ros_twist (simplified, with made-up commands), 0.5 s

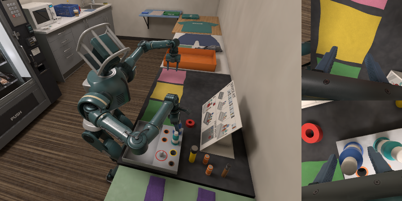R 494 -73 99, 26 2 -97, 1 -100 -2, 66. L 378 421 209, 0 -1 -100, 100 1 0, 60. Base. Camera 505 -765 863, -20 74 -64, 97 24 -2

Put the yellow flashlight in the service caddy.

right_twist: {linear: {x: 0.001, y: -0.001, z: 0.135}, angular: {x: 0.00, y: 0.00, z: 0.00}}
right_gripper: {position: 0.066}
left_twist: {linear: {x: 0.000, y: 0.000, z: 0.000}, angular: {x: 0.00, y: 0.00, z: 0.00}}
left_gripper: {position: 0.060}
cmd_vel: {linear: {x: 0.000, y: 0.000}, angular: {z: 0.000}}
